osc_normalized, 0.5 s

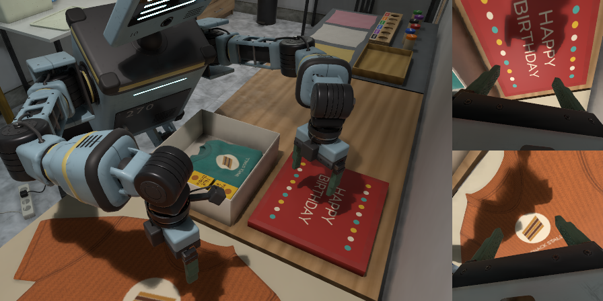R 656 -220 121, -1 0 -100, 100 -1 -1, 100. L 662 146 123, 0 -1 -100, 100 0 0, 100. Base. Camera 1011 -360 683, -63 45 -64, 59 81 0

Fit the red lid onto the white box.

[0.000, 0.000, 0.000, 0.000, 0.000, 0.000, -0.82, 0.000, 0.000, 0.000, 0.000, 0.000, 0.000, -0.82, 0.058, -0.127, 0.204]
